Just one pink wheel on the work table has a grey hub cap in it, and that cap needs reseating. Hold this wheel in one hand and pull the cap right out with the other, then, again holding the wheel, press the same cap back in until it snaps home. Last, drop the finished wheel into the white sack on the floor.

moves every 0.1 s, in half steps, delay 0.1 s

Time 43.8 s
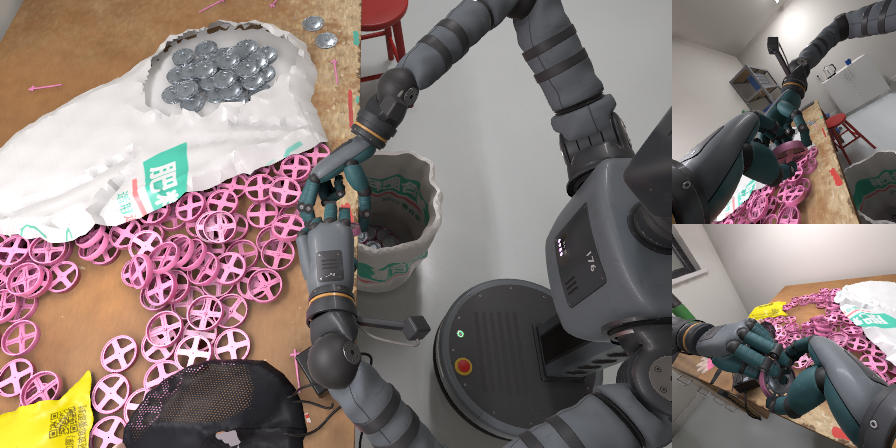C562 R490655328505565424400501494057t516509624i523582626m506581625r490543556l478542550e564616408 L491655325497575566507566425026t515474625i523433626m507433625r490460566l479461559e534666237

L503502500
Rt500534493 Lt500498500i500502500m500502500
Lt500494500i500506500m500506500
hold
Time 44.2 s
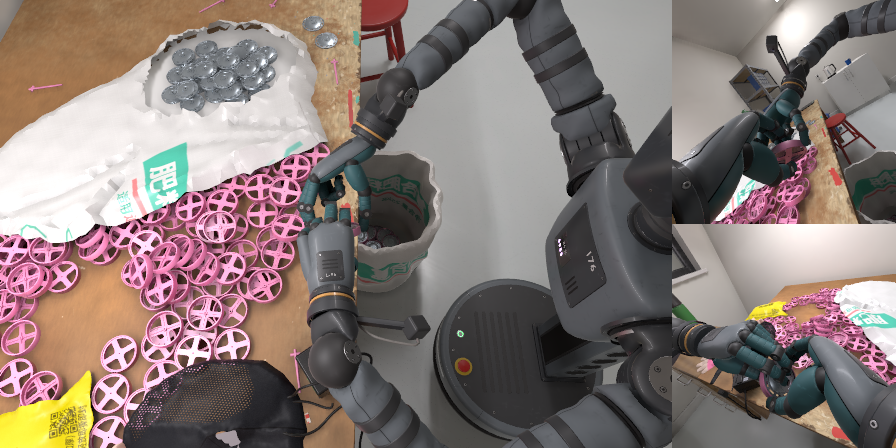C562 R490655328505565424400501494057t515509624i523581626m506581625r490543556l478542550e564616408 L491655326497575566507566425022t515472625i523435626m507435626r490460566l479461559e534666237

Lt500495500i500506500m500506500
Lt500495500i500506500m500506500
Lt500495500i500506500m500506500
Lt500495500i500507500m500506500
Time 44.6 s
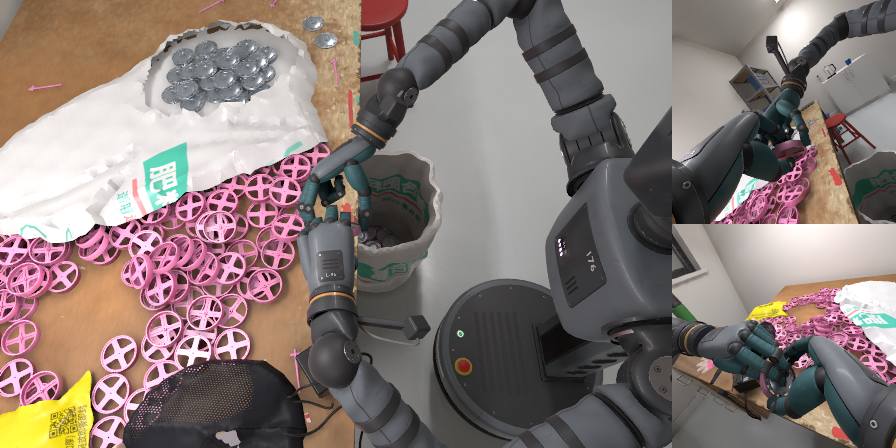C562 R490655328505565424400501494057t515509624i523581625m506581625r490543556l478542550e564616408 L491655326497575566507566425010t515466625i524441626m507441626r490460566l479461559e534666237

Lt500495500i500501499m500500499
Lt500493498i499505498m499504498r500500499
Lt502480492i498511495m499510494r500500497l500499498
Lt504469484i496518492m498517491l500500497
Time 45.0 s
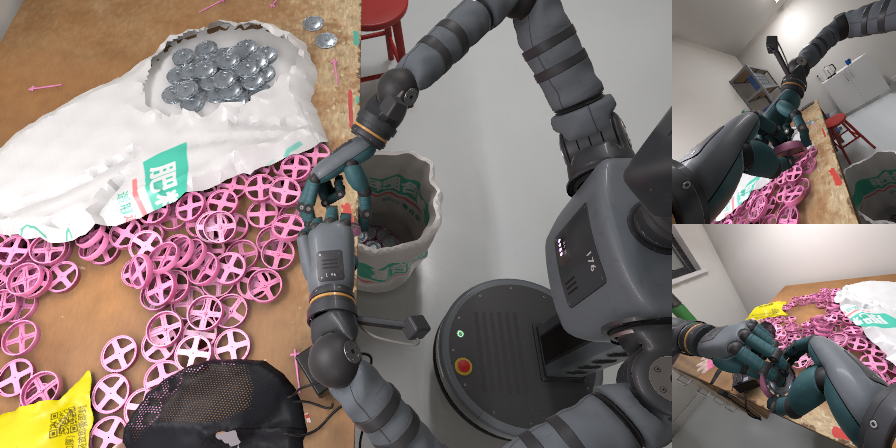C562 R490655328505565424400501494057t514509624i523581625m506581625r490543556l478542550e564616408 L491655326497575566507566425006t515464625i524443626m506442626r490460566l479461559e534666237

Lt505464480i496521490m498520489r500500497l501500497
Lr500500497l501500497
Lt505468484i499520491m502518490
Lt501485494i503510496m499508496r500500499l500499500
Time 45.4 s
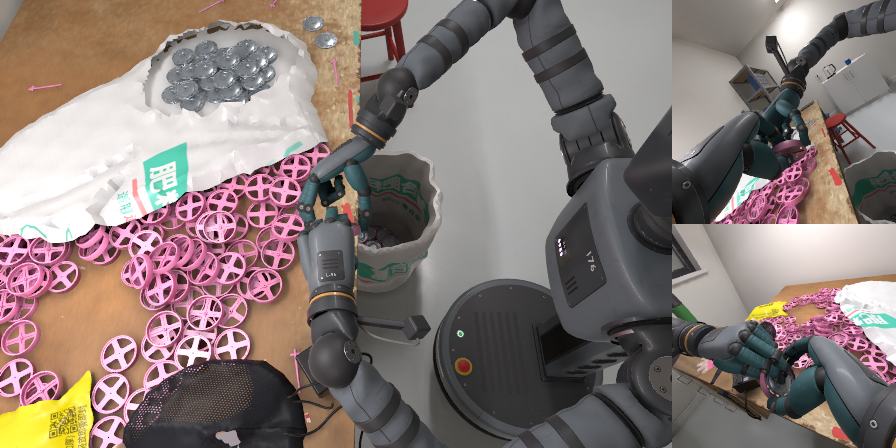C562 R490655328505565424400501494057t514509624i523581625m506582625r490543556l478542550e564616408 L491656326497575566507566425002t515462624i518444625m507444625r490460562l479461555e534666237

L501498499t499500500i503500500m496500500r500500502l500500502
Lt499501500i502498500m497499500r500500502
Lt499501500i500497500m498498500
Lt499501499i500497500m499498500
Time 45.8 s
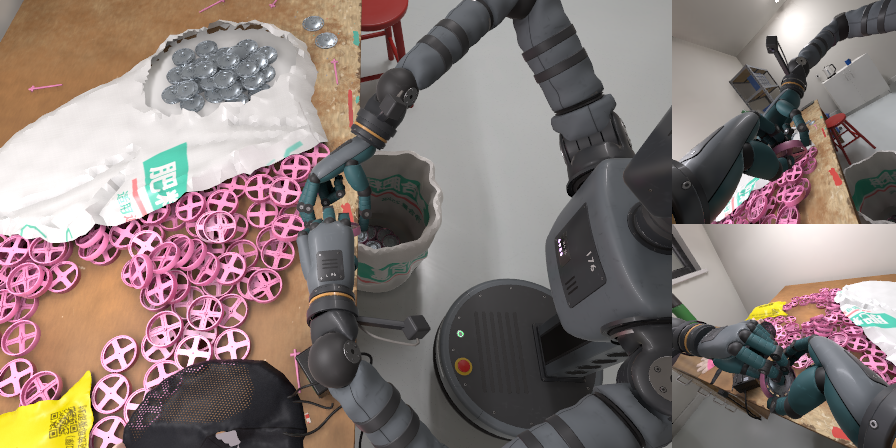C562 R490655328505565424400501494057t514509624i523581625m506582625r490543556l478542550e564616408 L491655326497575566507566425008t515465624i521442625m503442625r490460563l479461557e534666237

Lt500503499i500496500m499496499
Lt500510500i501491500m500490500r500500501l500500501
Lt500511500i502490500m502489500r500500502l500500502
hold
Lt500504500m503497500r500500502l500500502
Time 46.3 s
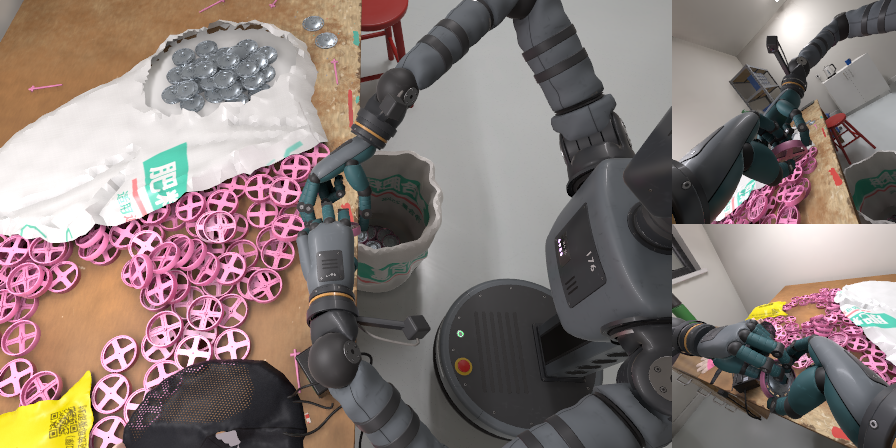C562 R490655328505565424400501494057t514509624i523581625m506582625r490543556l478542550e564616408 L491655326497575566507566425024t515473624i522434625m503434625r490460564l479461558e534666237

Li501499500m502499500
Rt503534494i499483497
hold
hold
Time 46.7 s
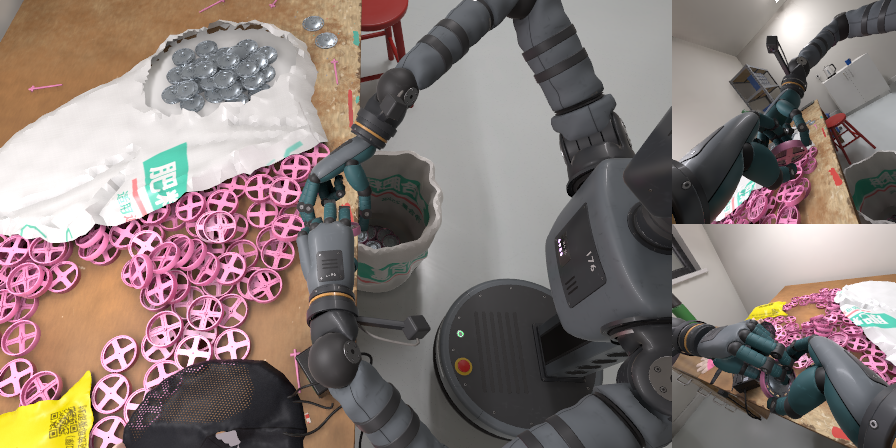C562 R490655328505565424400501494057t514509624i523581625m506581625r490543556l478542550e564616408 L491655326497575566507566425031t514477624i523430625m506430625r490460566l478461560e534666237

hold
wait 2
L501498499t501502500i500498500m500498500
L503488489
Rt504535493 L505472476
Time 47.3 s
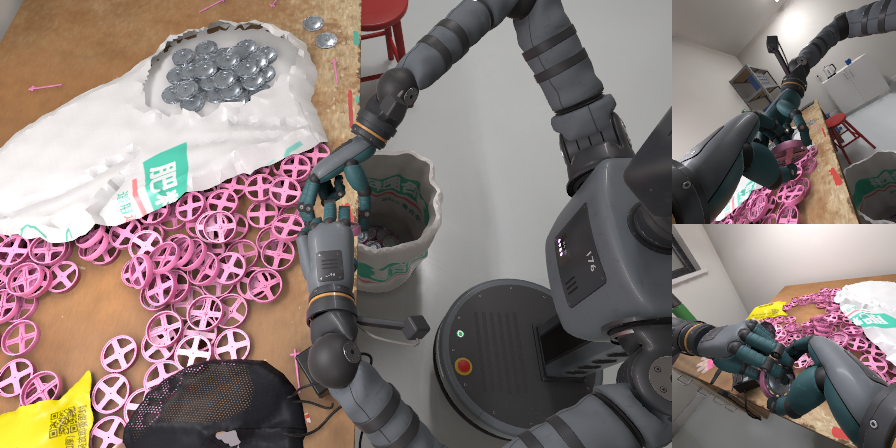C562 R490655328505565424400501494057t515509624i524581625m507581625r490543556l478542550e564616408 L491655325497575566507566425033t515477624i523429625m506429625r490460566l478461560e534666237

L509462465499496499500t500504500i500496500m500496500
R503500500 L512460460496488496500
R509504516504502499500 L519470464492480494500
R517510536509504495500 L524482473489474491500e526468457
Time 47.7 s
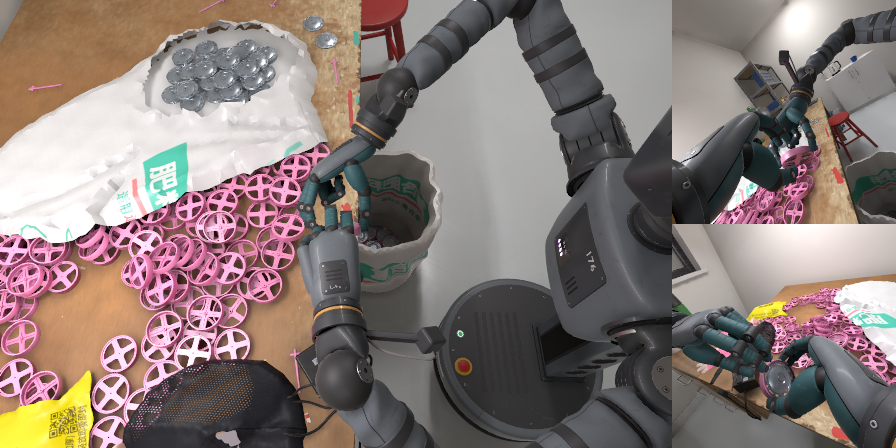C562 R491656330505566425400502495057t516509624i524581625m507581625r490543556l478542550e565616409 L493647317494577563515563424041t515481624i523425625m506425625r490460566l478461560e538660229

R528516561513508494500 L528492480488470487500e530462456
R536524581520510493500 L529494482488470487500
R538526590523510490500 L529494482486470488500
R538526593522512488500 L526494481486470488500
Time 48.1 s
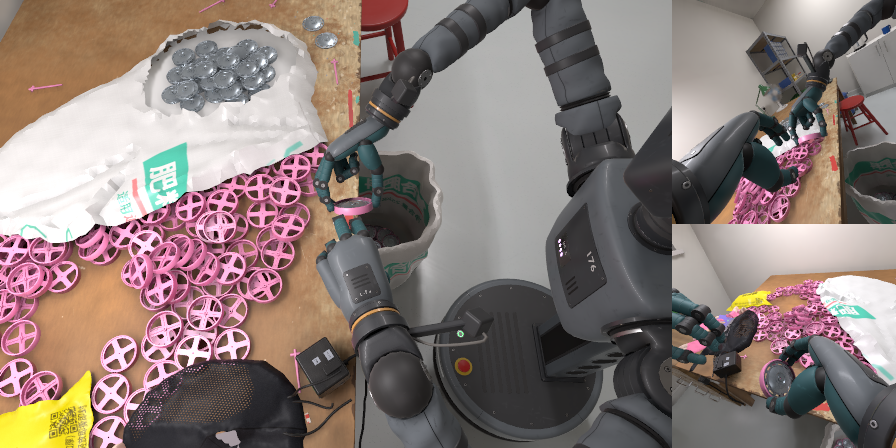C562 R497660344504574432400507501057t516509624i524581625m507581625r490543556l478542550e573616413 L498646312488583555536555424042t515482624i523425625m506425625r490460566l478461560e543654222

R538526593523512490500 L526494481488470487500
R538528593525510488500 L526494481488470487500
R538528593525510488500 L526494481486470488500
R539528591523512490500 L526494481486470488500
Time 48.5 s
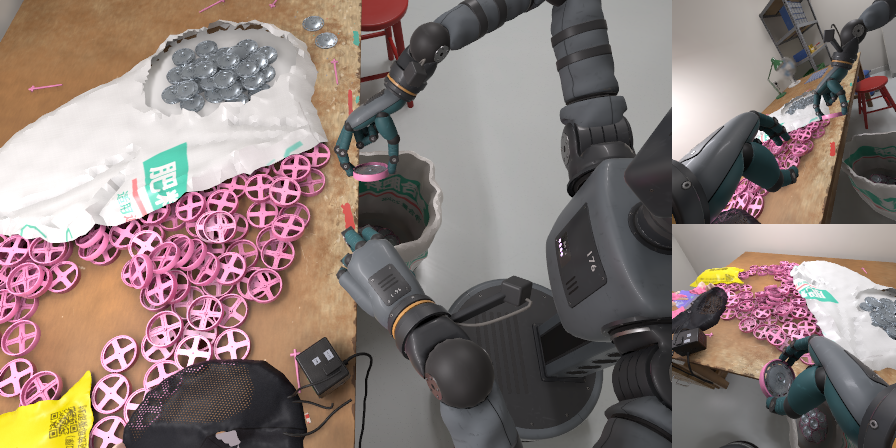C562 R505667365505584445402514512057t516509624i524581625m507581625r490543556l478542550e585620419 L504645308485589543558543431042t515482624i523425625m506425625r490460566l478461560e548646218

R542528591523512490500e540520512 L526492481489468488500
R542528591525510488500 L525494480489468488500
R541532590525510488500 L525494480488470487500
R538544587523510490500 L526494481486470488500
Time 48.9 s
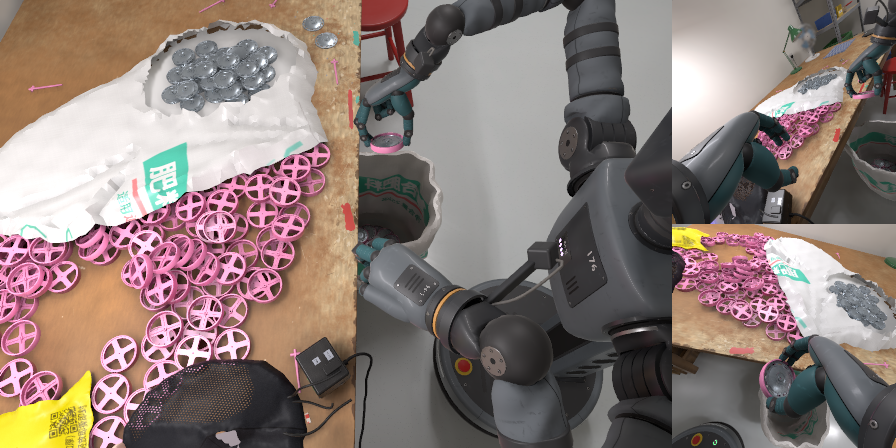C562 R514675389508592461405519524057t516509624i524581625m507581625r490543556l478542550e598627423 L510644303485594529579529446042t515482624i523425625m506425625r490460566l478461560e550638218

R533564570519510491500 L526494481486470488500
R526584547515508492500e509498498 L525494480486470488500
R518596529513504494500 L525494480486470488500
R512602519510504496500 L525494480488470487500
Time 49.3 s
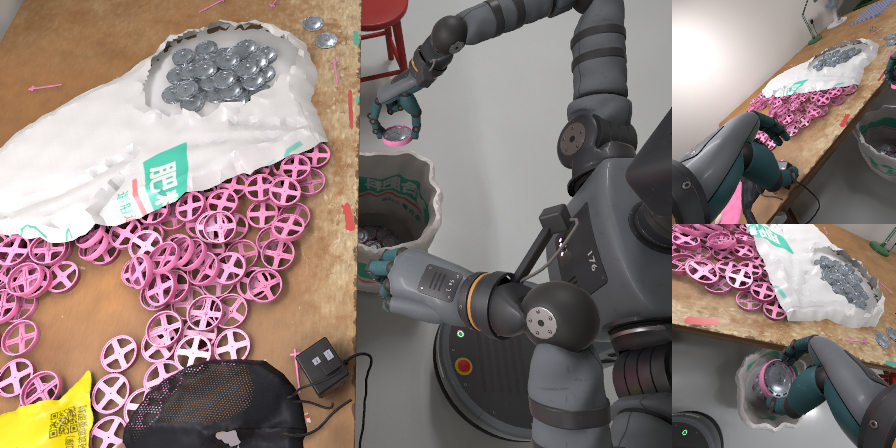C562 R519690400512595470407521531057t516509624i524581625m507581625r490543556l478542550e601629424 L515643299488598518590518461042t515482624i523425625m506425625r490460566l478461560e550632220

R506602516509504498500 L524494481488470487500e502460520
R503602516509504498500 L524496481486470488500
R503602516509504498500 L524496481488472489500
R503600516507504499500 L521496484491476490500e505470517
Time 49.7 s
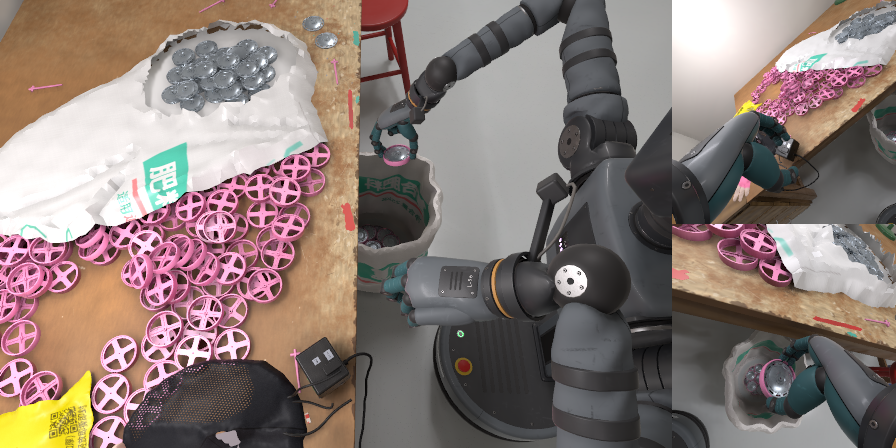C562 R520716405514596476409522536057t516509624i524581625m507581625r490543556l478542550e595638427 L520642294495600505599506485042t515482624i523425625m506425625r490460566l478461560e550622225

R503600516507502499500 L518496487492480491500e509472513
R503602516509504498500 L513498488492486494500e509478510
R502602514509504498500 L507498493496492496500e505486506
R501602516509504498500
